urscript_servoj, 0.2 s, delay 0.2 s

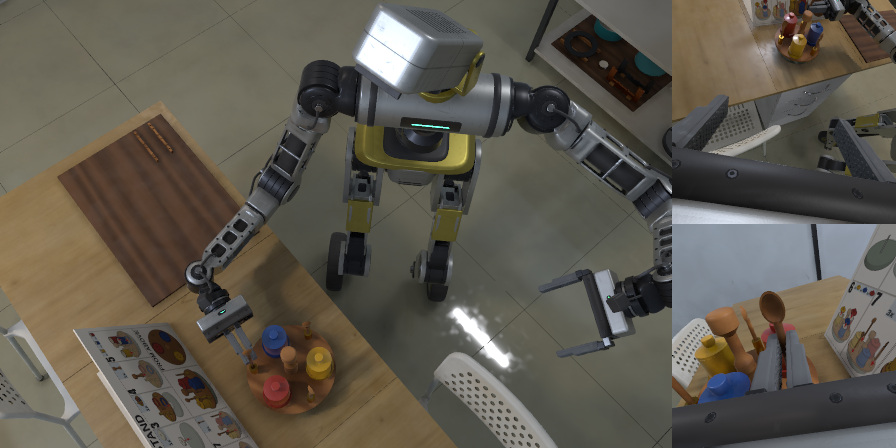R joints 12 17 26 75 -87 69 -84, 536 -323 141, 76 64 -8, 64 -76 -1, 7. L joints 59 60 -31 93 -66 89 -43, 467 249 380, 16 -75 -65, -97 -24 4, 110. Torso joints 432. Base. Camera 864 -127 1511, -43 -3 -90, -10 99 2
servoj([0.2049, 0.2888, 0.4531, 1.3130, -1.5184, 1.2069, -1.4716]) # right
rq_move(240) # right
servoj([1.0277, 1.0477, -0.5360, 1.6308, -1.1504, 1.5478, -0.7454]) # left
rq_move(0) # left
set_torso([0.432])
set_base([0.000, 0.000, 0.0000])

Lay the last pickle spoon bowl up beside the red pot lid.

servoj([0.2190, 0.2844, 0.4436, 1.2873, -1.5242, 1.1958, -1.4871]) # right
rq_move(255) # right
set_base([0.000, 0.000, 0.0001])
